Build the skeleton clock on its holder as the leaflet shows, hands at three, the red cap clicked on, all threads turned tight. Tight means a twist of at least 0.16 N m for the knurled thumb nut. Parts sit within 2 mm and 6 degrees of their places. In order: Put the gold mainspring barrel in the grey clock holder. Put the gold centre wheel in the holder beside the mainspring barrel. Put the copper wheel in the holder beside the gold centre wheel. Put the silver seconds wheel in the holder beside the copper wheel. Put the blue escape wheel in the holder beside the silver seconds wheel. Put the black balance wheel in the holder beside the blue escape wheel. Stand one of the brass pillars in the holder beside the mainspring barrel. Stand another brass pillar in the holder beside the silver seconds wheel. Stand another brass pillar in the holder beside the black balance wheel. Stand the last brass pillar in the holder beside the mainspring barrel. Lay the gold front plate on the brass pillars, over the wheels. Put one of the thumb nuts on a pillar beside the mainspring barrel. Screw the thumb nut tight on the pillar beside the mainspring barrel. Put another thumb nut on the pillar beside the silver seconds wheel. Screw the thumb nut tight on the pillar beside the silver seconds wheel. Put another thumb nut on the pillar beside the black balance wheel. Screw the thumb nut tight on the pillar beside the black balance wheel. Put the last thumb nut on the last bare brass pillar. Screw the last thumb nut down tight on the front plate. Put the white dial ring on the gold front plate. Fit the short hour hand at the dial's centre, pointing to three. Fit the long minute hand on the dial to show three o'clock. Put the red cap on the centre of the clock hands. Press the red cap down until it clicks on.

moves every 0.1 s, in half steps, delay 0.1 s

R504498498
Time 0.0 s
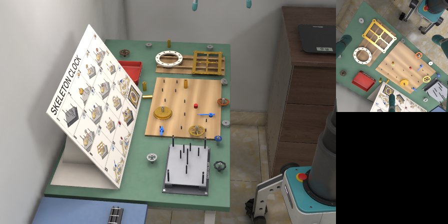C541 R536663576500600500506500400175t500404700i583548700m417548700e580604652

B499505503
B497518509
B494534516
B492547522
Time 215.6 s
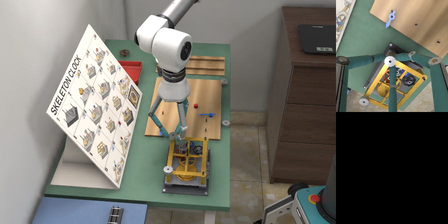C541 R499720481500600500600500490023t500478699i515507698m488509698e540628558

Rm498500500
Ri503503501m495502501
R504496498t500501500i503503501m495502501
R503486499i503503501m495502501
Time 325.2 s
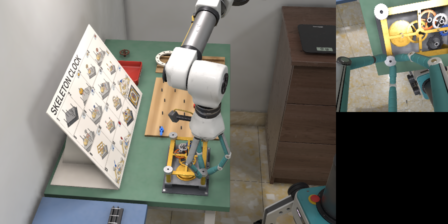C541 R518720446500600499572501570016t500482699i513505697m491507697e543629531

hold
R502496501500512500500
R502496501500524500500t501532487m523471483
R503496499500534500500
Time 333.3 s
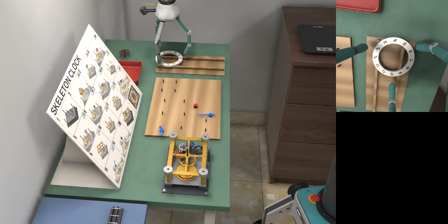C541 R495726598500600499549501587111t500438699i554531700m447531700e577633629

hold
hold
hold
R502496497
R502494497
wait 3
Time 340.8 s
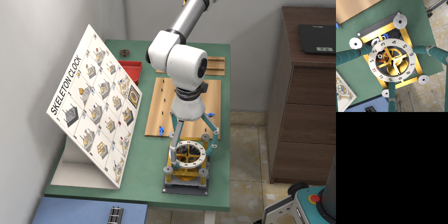C541 R507720464500600501548500412096t500447699i547528700m452528700e542624542

Rt500498500i501501500m499501500
Rt500497500i501501500m498501500
Rt500497500i502501500m498501500
Rt500495500i504502500m496502500
Rm498501500
Rt500497500
hold
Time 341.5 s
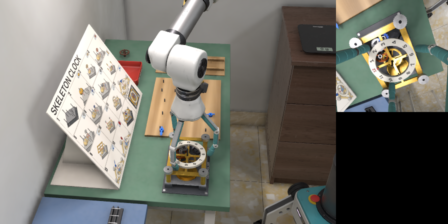C541 R507720464500600501548500412106t500442699i551530700m448530700e542624542

R503492499t500497500i501500500
R503478499
R501462498t500497500
R501444498t500498500
R501446498t500501500e506470499
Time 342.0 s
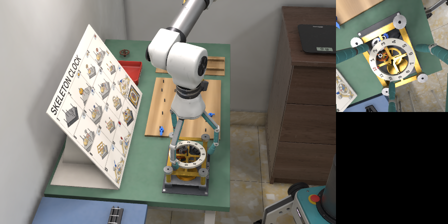C541 R507718464500600501547501412108t500439699i552530700m448530700e542623543

Rt500501500e504480500
R503482499
hold
hold
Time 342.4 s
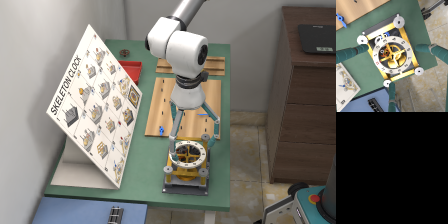C541 R507711464500600501547501412108t500439699i552530700m448530700e543619543

hold
R498500511500490500500t500503500i498499500m502499500
R489502526500478500500t500509500i493496500m506496500
R479504550500462500500t500512500i490494500m509494500
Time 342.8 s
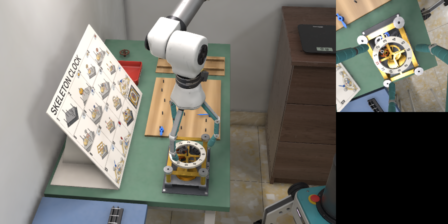C541 R507711464500600501548501412107t500440699i552530700m448530700e543619543

R469504570500450500500t500512500i490494500m510494500
R459506590500434500500t500512500i490494500m510494500
R451508603500422500500t500512500i490494500m510494500
R445510612500414500500t500512500i490494500m511494500
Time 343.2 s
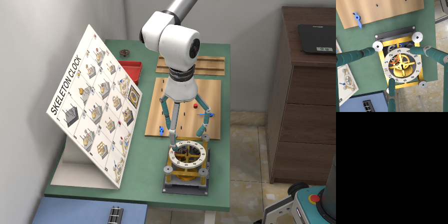C541 R502712474500600501569500427079t500455699i540523700m459523700e542620552

R444514614500414500500t500512500i489494500m511494500
R453522600500424500500t500512500i489494500m511494500
R463534583500438500500t500512500i489494500m511494500
R473546559500454500500t500503500i495497499m505497499
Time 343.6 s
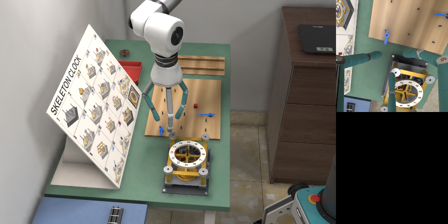C541 R493715492500600500594500466048t500471700i527516700m473516700e542624565

R482556541500466500500t500515496i481489494m520489494
R491558523t500503500i497498500m504498500
R495548511502490501500t500509498i490494497m511494497
R500530504t500495502i506503503m493504503
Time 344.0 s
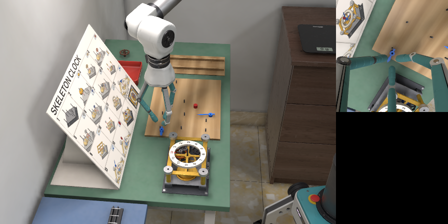C541 R489723501500600500599499488015t500485697i511507697m489507697e542629570

hold
hold
R504500498
hold
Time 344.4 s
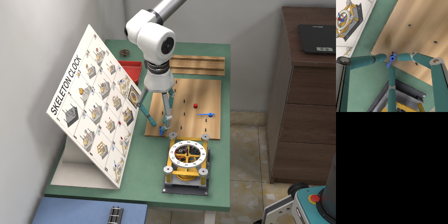C541 R489727501500600500599500490027t500480699i517510699m482510700e541631570

hold
hold
R503508499500496500500
R504518500498494499500
R504526500
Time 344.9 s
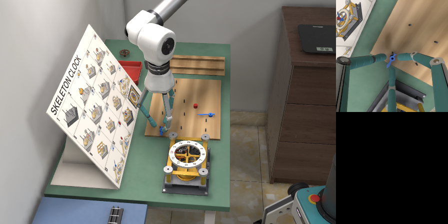C541 R489728501500600500600500491028t500480699i517510699m482510700e541632570

R503524499
R503516499
hold
hold
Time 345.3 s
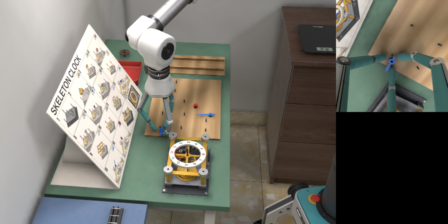C541 R489732501501600500600499493028t500480699i517510699m482510700e541634570

hold
hold
R501496498
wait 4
Rt500502500i498499500m503498500
Rt500504500i496498500m505497500
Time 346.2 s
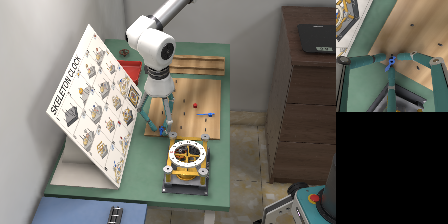C541 R489732501501600500600499493028t500480699i517510699m482510700e541634570

Rt500505500
Rt500504500i496497500m505497500
Rt500501500i500499500m501499500
Rt500504499i494496498m506496498
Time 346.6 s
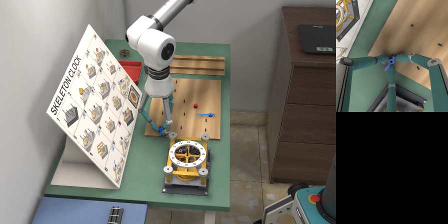C541 R489732501501600500600499493016t500485699i513508700m488507700e541634570

Rt500508498i489494496m510494496
Rt500509497i488493495m512493495
R503496499t500509497i491494497m510494496
R504484498502498501500t500509497
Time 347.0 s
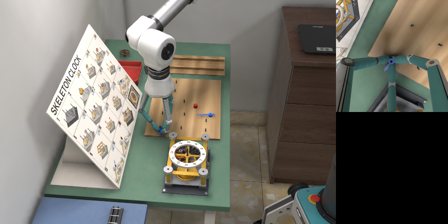C541 R489732501501600500600499493009t500488699i508506698m492505698e541634570

R504470498502494501500i492493497
R506450490500480500500e503474499
R510438483500462500500m508494497
R515434472500436500500
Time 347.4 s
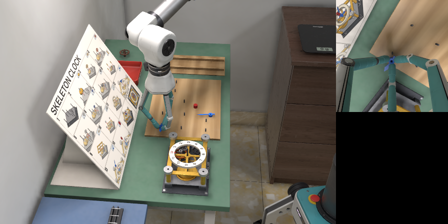C541 R489728501500600500600500498008t500488699i509506698m492505698e541632570

R521440461500414500500
R524448454500396500500
R527458448500388500500
R527468448500382500500
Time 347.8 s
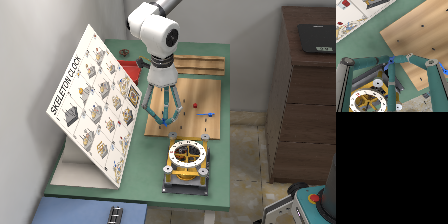C541 R492718495500600500590500545008t500488699i509506698m492505698e542628568

R526474446500380500500
R525480447500380500500
R526482446500380500500e498500466
R527484448500380500500e498498466
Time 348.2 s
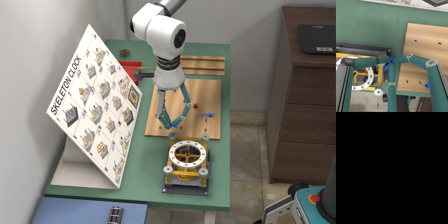C541 R496714486500600500542500591008t500488699i509506698m492505698e541627563

R528486447500380500500
R527488448500380500500
R525488447498380499500i492492496m508494497
R525488447498380499500
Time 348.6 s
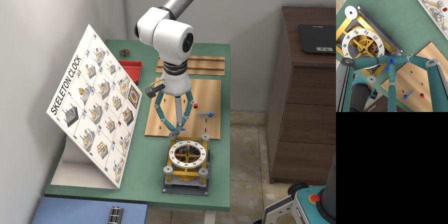C541 R500713478500600500476500597008t500488699i509506698m492505698e541627557

R528488447500380500500
R527488448500380500500
R526490450500384500500
R523492455500396500500
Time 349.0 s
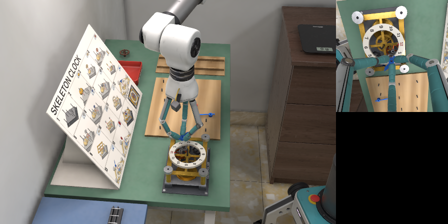C541 R504711470500600500421500561008t500488699i509506698m492505698e540628551

R520498460500412500500
R515504472500436500500
R512510481500458500500
R506510490i492492496m507493496
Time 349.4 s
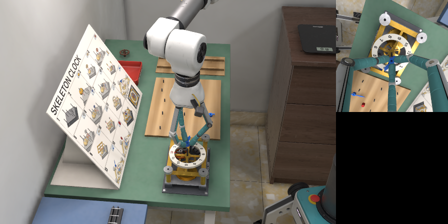C541 R507711464500600500402500517008t500488699i509506698m493505698e541629546

hold
hold
R503498499
hold
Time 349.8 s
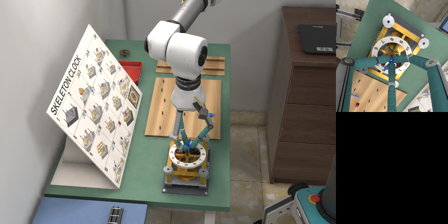C541 R507712463500600500401500511008t500488699i509505698m492504698e541630545

hold
R500498500498496499500
R500500500497494498500
R499500502495492497500
R498502503494490494500
R498502503493488493500
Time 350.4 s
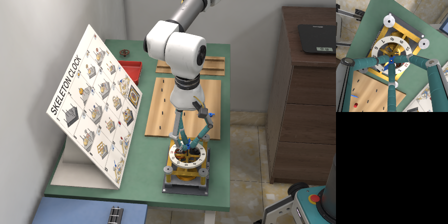C541 R507712463501600499400501509008t500488699i509505698m492504698e540631546

R499502502493488493500
R500504500
R502504501i492491496m507494497
R503508499
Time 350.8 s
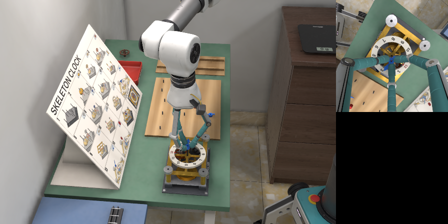C541 R507713464505600495400505503008t500488699i509505698m492504698e540633548

R503510499
R503518499
R503522499
R503526499
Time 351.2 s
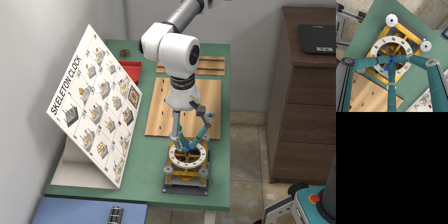C541 R507715464505600495400505502008t500487699i509505698m492504698e540634548

R503524499
R503516499t500508497i494493497m504495498
Rt500506498i496494498m502497499
Rt500507498
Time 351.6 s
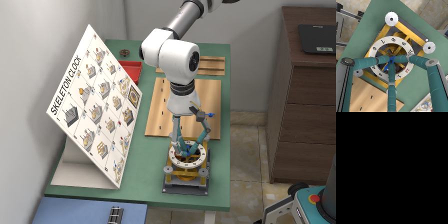C541 R507719464505600495400505502008t500487699i509505698m492504698e540636548

hold
hold
Rt500504499i498497499m501498500
Rt500500499i499500500m500499500
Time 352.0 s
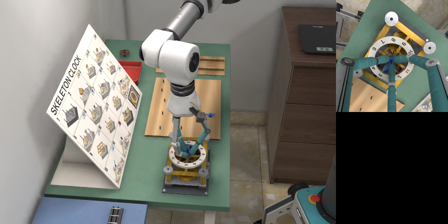C541 R507720464505600495400505502009t500487699i509505698m492504698e540637548

Rt500499500i501500500m499500500
Rt500498500i502500500m498501500
Rt500498500i502501500m498501500
Rt500497500i503501500m497502500
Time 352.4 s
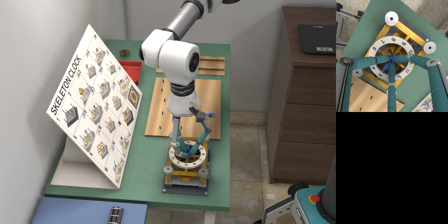C541 R507720464505600495400505502013t500485699i511506699m491505699e540637548

R502498497t500496500i506503500m494504500
Rt500496501m493504501
hold
Ri502501501
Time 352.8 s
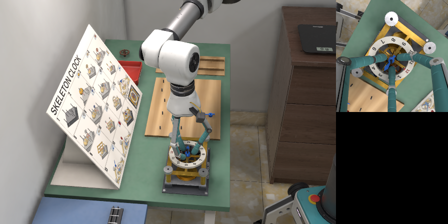C541 R507720464505600495400505502025t500481699i516509699m484509699e540637548

R503492499
R503482499e502486501
R504466505500504500500
R509448515500512500500
R518446539503532499500
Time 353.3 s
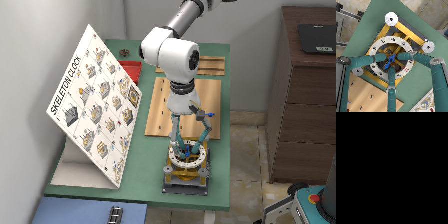C541 R507717464505600495400505503028t500480700i518510700m483510699e540635548

R530454570506556499500
R541476601508580498500
R551502623508598498500
R556524635507610500500
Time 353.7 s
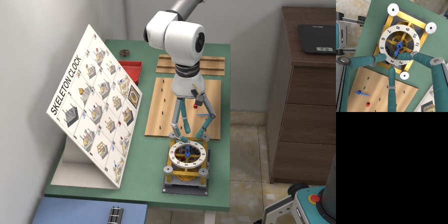C541 R510710473504600496404505528028t500480700i518510700m483510699e540629559

R558538639507614500500
R557544636507612500500e533498626
R555546632507610500500e538498617
R552546619507600500500
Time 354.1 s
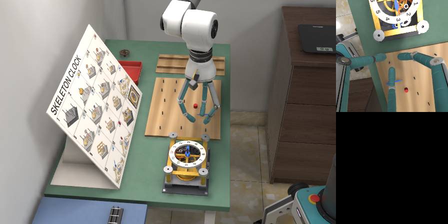C541 R519715496502600497438503579028t500480700i518510700m483510699e545628581

R543544602504586500500
R536542576504566500500
R524542552502546501500
R515534528503526499500
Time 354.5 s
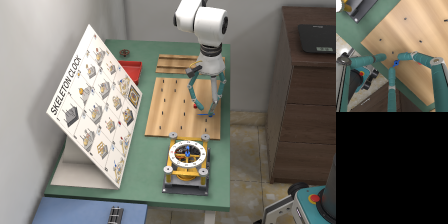C541 R526723514500600499485501599028t500480700i518510700m483510699e551628597

R509520512502512501500
R505508503
hold
hold
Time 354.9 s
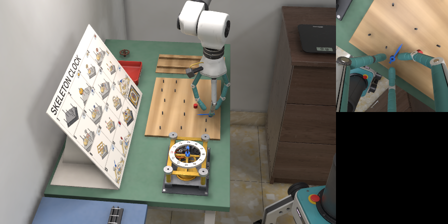C541 R528728518500600500496500600028t500480700i518510700m483510699e552630600

hold
R503508499500502500500
R503518502
R503526502
R502524501
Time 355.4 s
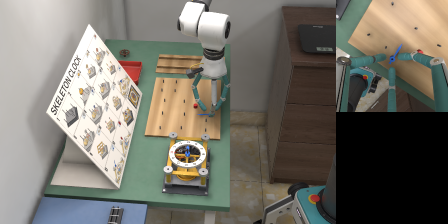C541 R528729518500600500497500600028t500480700i518510700m483510699e552631600

hold
R502506497
hold
hold
